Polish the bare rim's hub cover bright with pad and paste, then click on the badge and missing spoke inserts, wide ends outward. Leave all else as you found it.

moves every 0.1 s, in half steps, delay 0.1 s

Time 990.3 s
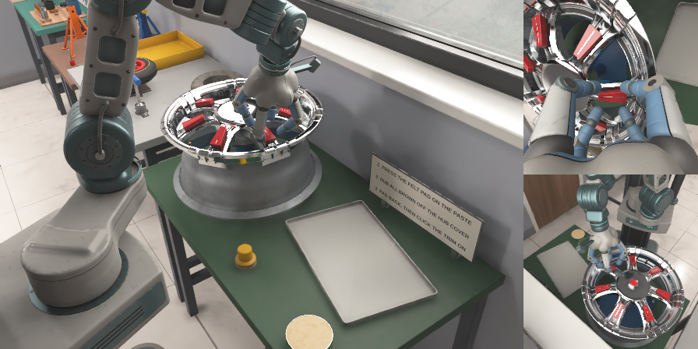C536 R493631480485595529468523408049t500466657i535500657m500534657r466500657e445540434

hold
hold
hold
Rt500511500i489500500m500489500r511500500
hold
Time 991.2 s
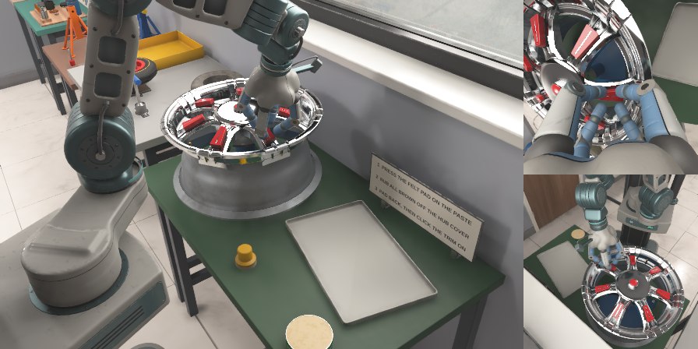C536 R493630479485595529468523408020t500481657i521500657m500520658r480500657e445540434

Rt500503500i496500500m500497500r504500500
Ri498500501r502500501
Ri500500502m500500502r500500502
Rt500502499i497500499m500497499r503500499
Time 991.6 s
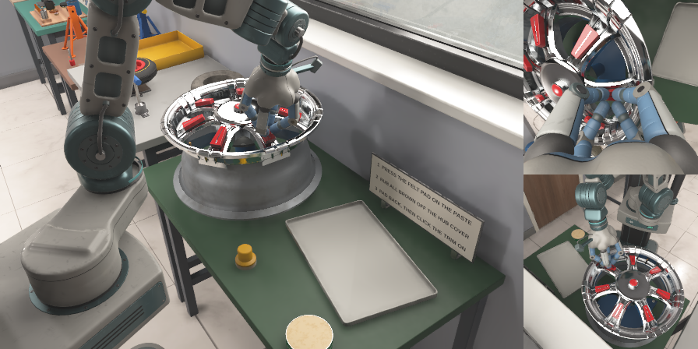C536 R493630479485595529468523408013t500484657i517500657m500516657r483500657e445540434

Rt500508496i488500494m500488494r512500494
Rt500502499i498500499m500497499r502500499
R500502500t500504498i495500497m500494497r506500497
R498506501t500502499r504500498
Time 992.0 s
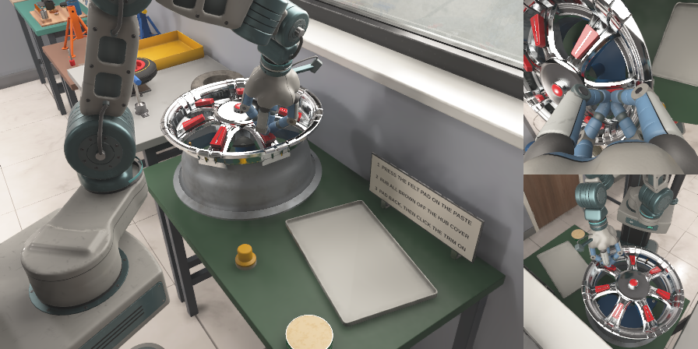C536 R493630479485595529468523408005t500488655i513500655m500512655r488500655e445540434

R499508503t500501500i499500500m500498499r502500500
R498510504t500499501i501500501m500501500r499500501
R498512504
R496516505t500496502i503500502m500504502r496500502e498508508
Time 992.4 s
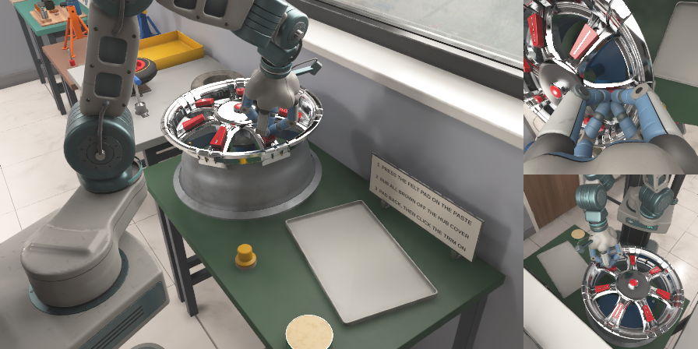C536 R493632479485595529468523408005t500488655i513500655m500512655r488500655e446540434

R495522507498500501500t500495503r495500503
R493528509t500494503i503500503m500504503
R494530510t500497501i501500501m500501501r498500501
R495530507t500501500i497500499m500497499r503500499
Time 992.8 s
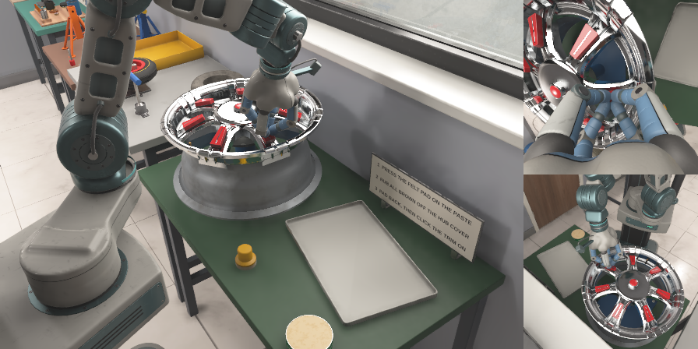C536 R493632479486595529469524408005t500488655i513500655m500512655r488500655e445541435

Rt500502499i495500498m500495498r505500498
Rt500504499i493500497m500493497r507500497
Rt500504498i492500496m500492496r508500496
R495524507
R498506501t500495501i503500500m500503500r497500500
R501482495t500479503i522500503m500522503r478500503
